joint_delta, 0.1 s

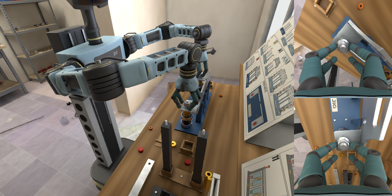R joints 103 17 -97 81 -77 89 -113, 496 -26 147, 0 0 -100, 100 -6 0, 29, tips 19 -23 131, 19 23 131, -19 22 130, -19 -22 131. L joints 103 58 -95 99 -83 95 -10, 486 281 149, 0 0 -100, 64 -77 0, 29, tips 18 22 131, 19 -23 131, -19 -23 131, -19 22 131. Torso joints 620. Base. Camera 616 -557 543, -42 73 -55, 89 44 -10

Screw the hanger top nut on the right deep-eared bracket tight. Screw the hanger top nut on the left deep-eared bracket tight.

R500500499499501500514492t500505500i500496500m500496500r500504500 L499500500499500500489493t500496500i500504500m500504500r500496500 B500500500
